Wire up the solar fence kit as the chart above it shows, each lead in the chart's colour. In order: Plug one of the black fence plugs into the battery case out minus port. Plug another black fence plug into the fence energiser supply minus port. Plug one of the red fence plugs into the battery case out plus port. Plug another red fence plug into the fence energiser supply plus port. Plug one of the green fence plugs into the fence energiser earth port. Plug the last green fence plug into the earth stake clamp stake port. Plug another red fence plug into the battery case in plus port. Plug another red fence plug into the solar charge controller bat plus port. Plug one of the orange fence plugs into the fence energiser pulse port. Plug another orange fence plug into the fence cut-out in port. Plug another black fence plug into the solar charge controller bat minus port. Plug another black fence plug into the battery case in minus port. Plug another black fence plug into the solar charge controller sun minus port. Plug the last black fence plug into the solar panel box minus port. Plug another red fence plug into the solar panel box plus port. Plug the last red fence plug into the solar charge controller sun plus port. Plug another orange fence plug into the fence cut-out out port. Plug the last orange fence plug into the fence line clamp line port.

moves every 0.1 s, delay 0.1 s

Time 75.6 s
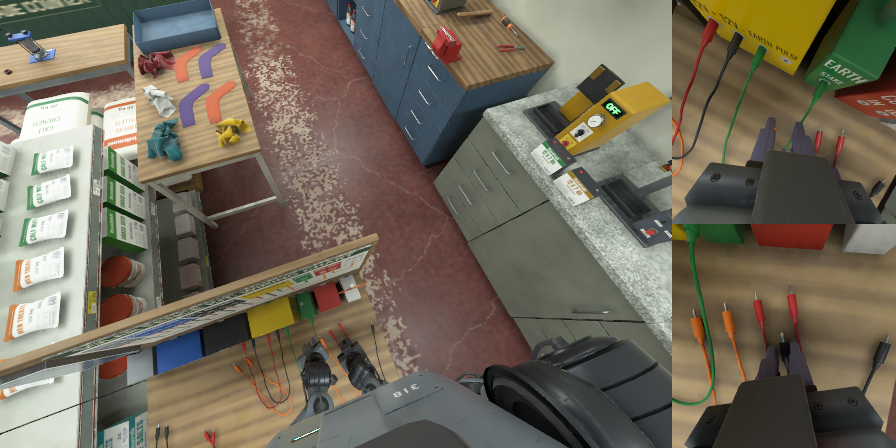C569 R509761216479593529581500558019e583647199 L475748218479593529581500559026e443645150

R494471523500502500500
R492477530500503500500
R492486528500504500500
R495492521
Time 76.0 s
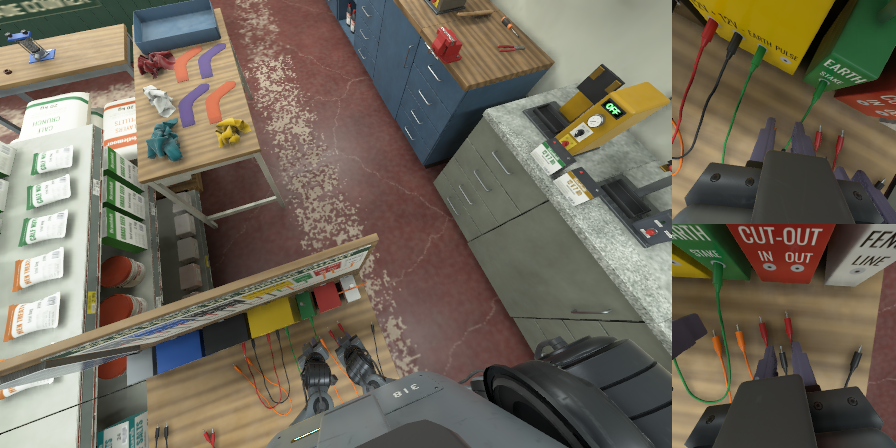C569 R506750228481594530584500554026e587647202 L475748218479593529581500559026e443645150

R497495513501501500500
R499498507
R499499504500501500500
hold
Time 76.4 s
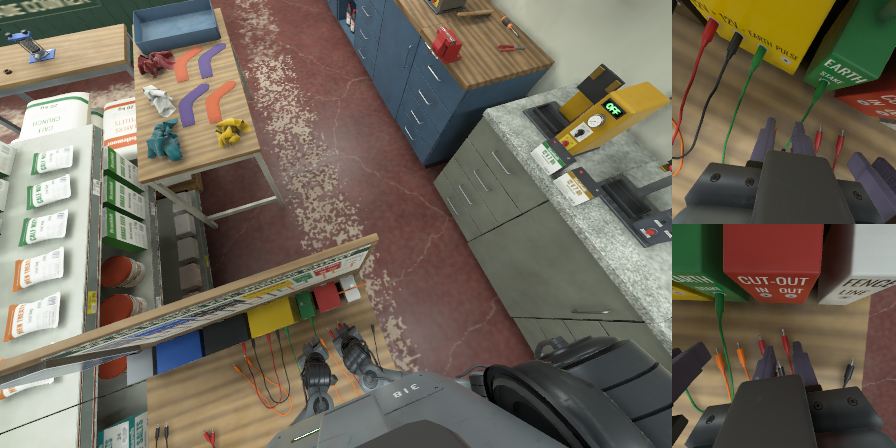C569 R505748232481593531585500553026e586648204 L475748218479593529581500559026e443645150

hold
R500500500
hold
hold
R499514500500498500500
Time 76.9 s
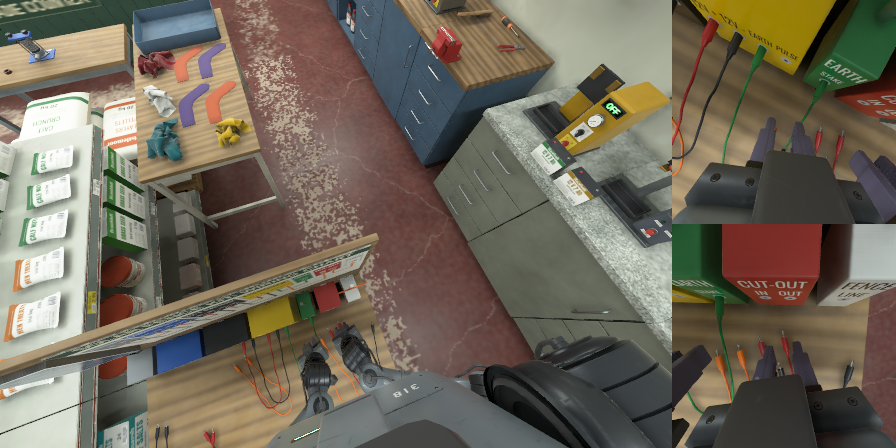C569 R505748232481593531585500553026e586648204 L475748218479593529581500559026e443645150

R499527500500496500500
R499532500500497501500
R499531500
R500524499
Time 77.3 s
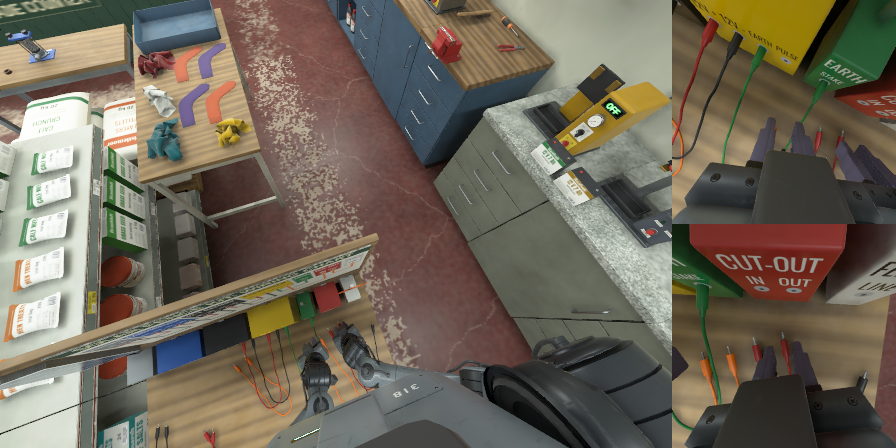C569 R505761232480593530583500556026e579650206 L475748218479593529581500559026e443645150

R500515500
R501508500
hold
R500500500500499500474
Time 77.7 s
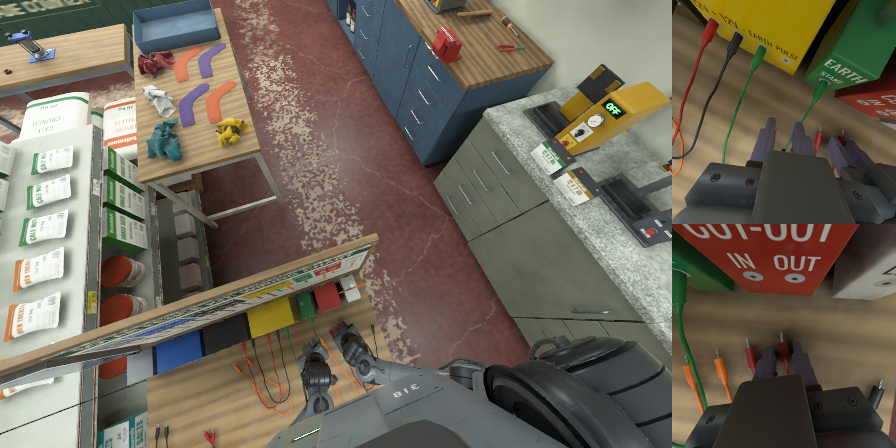C569 R505765232480593530583500556026e576650207 L475748218479593529581500559026e443645150

hold
hold
hold
hold
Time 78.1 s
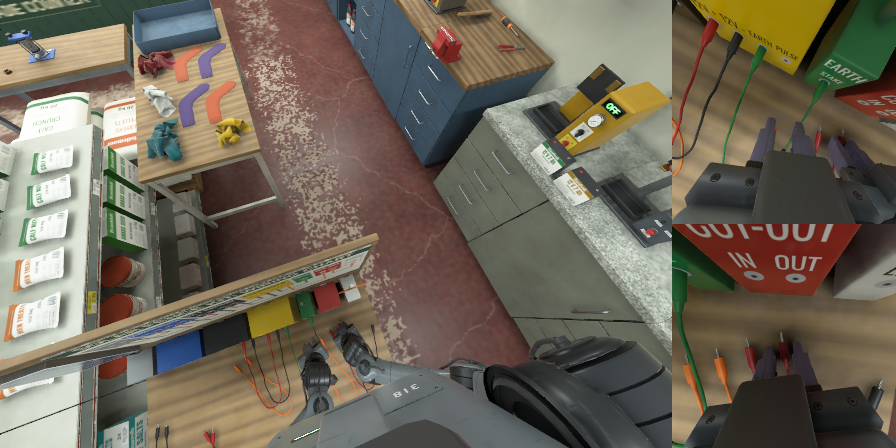C569 R505765232479593530582500557016e577650207 L475748218479593529581500559026e442645150

hold
hold
hold
R500498499
R503485495
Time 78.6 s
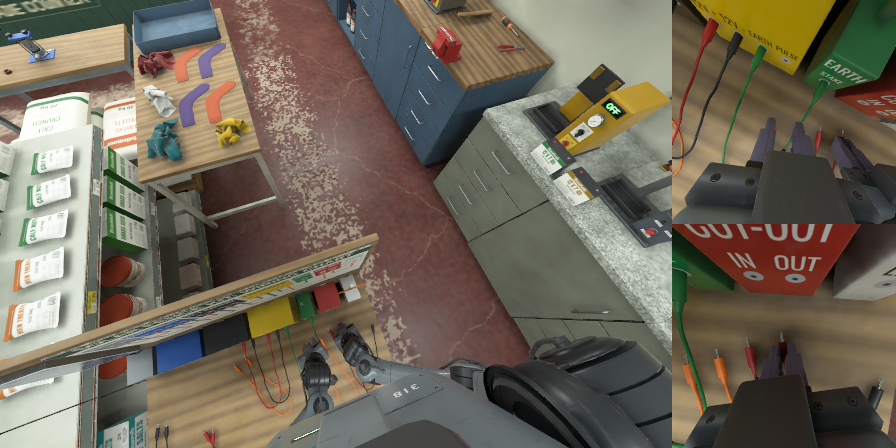C569 R505765232479593530582500557011e577650206 L475748218479593529581500559026e443645150

R507471491 L502500501
R515464492e534491494 L515500505
R522463498e538490498 L527500509
R532476513e539490505 L537500514
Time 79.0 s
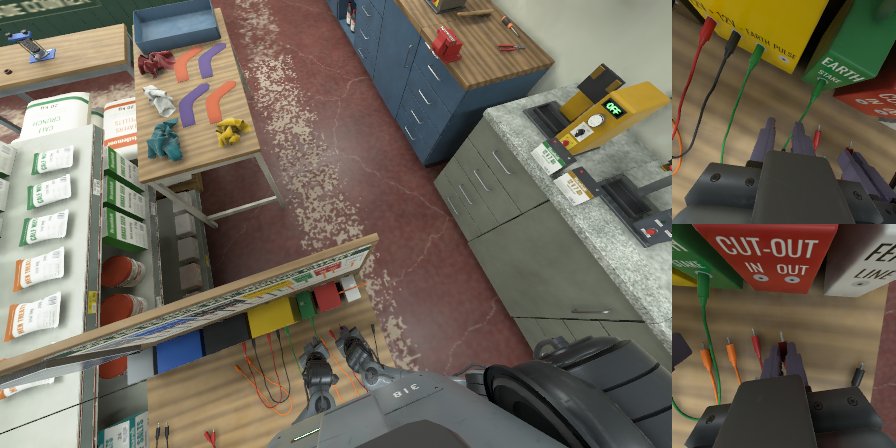C569 R510751229479593530582500557011e591646204 L481748220479593529581500559026e447646152

R537491524 L539500513
R531498525 L530500511
R521500516 L518500507
R510500508 L508500502
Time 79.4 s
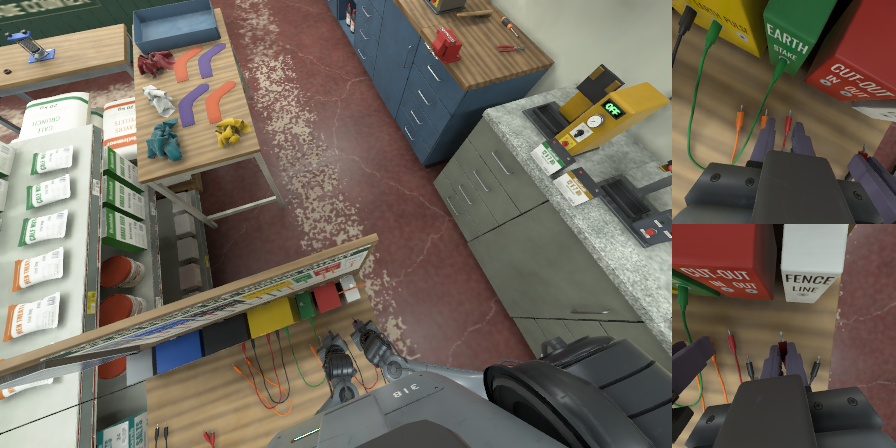C569 R523748237479593530582500557011e604643208 L493748225479593529581499559026e458649158

R505500504 L505500501
R503500502 L502500501
R502500501 L501500501
R501500501
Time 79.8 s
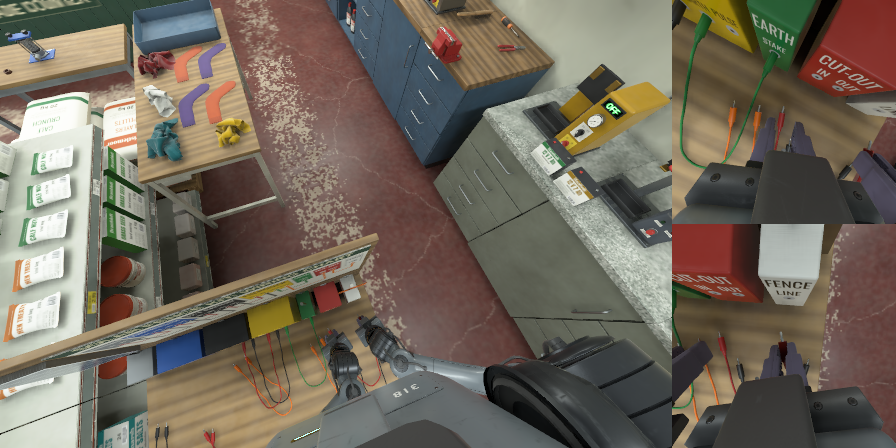C569 R525748239479593530582500557011e605642208 L495748225479593529581500559026e460649159

hold
hold
L499514499
L499528499
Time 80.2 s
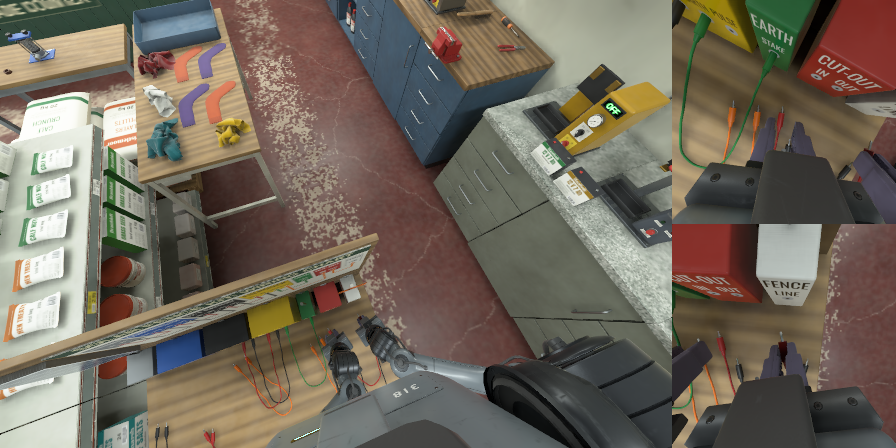C569 R525748239479593530582500557011e605642208 L495749225479593529581500559026e461649160

L499532500
L500531500
L500525500
L500515500
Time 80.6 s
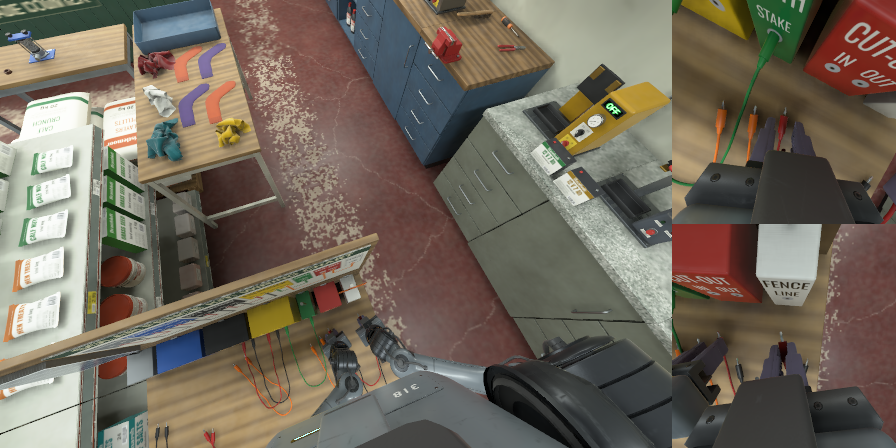C569 R525748239479593530583500556011e605642208 L495764225479593529581500559026e466650167

L500507500
hold
L500501500
L500501500500500500474
hold
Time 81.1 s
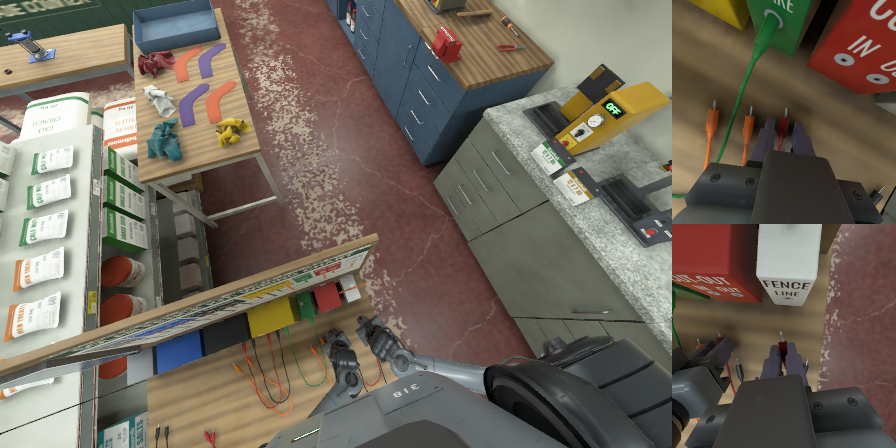C569 R525748239479593530582500557011e605642208 L495765225479593529581500559026e467650168

hold
hold
hold
hold
R500499499500501499500 L501499500
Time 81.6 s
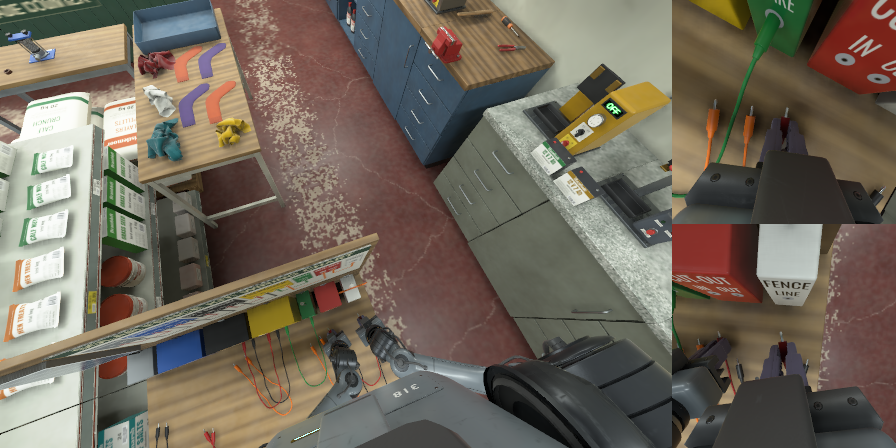C569 R525748239479593530583500557011e605642208 L495765225479593529581500559011e467650168

R500492494499502499500 L503487496e493499492
R500484488497504498500 L506473491e488497482
R501478483496505497500 L507463486e487496475
R501474481495506497500 L506456485499501499500
